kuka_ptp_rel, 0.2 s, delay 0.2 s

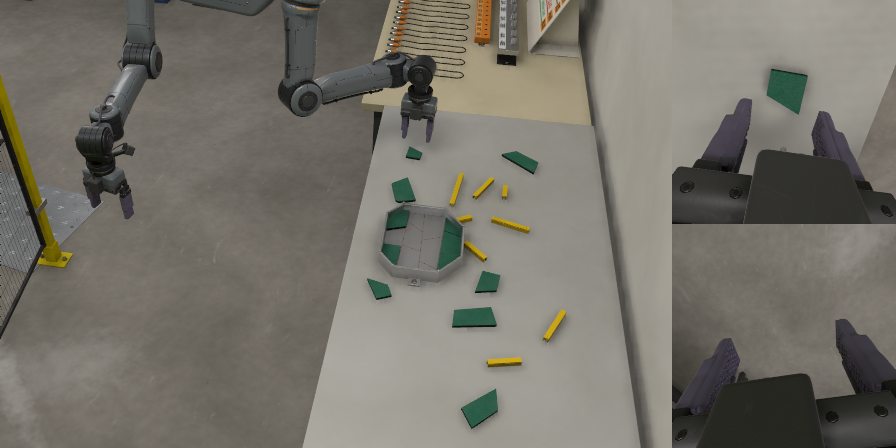R joints 13 -4 -17 79 -1 -92 18, 491 -102 59, 0 0 -100, 0 -100 0, 94. L joints 13 -3 142 108 -44 -98 -91, -142 500 70, 0 1 -100, 13 -99 -1, 60. Torso joints 603. Base. Camera 1589 1041 1301, -68 -31 -66, -42 91 1

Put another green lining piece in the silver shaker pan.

L: PTP_REL {A1 0.08, A2 0.14, A3 0.11, A4 -0.04, A5 0.28, A6 0.00, A7 -0.36}
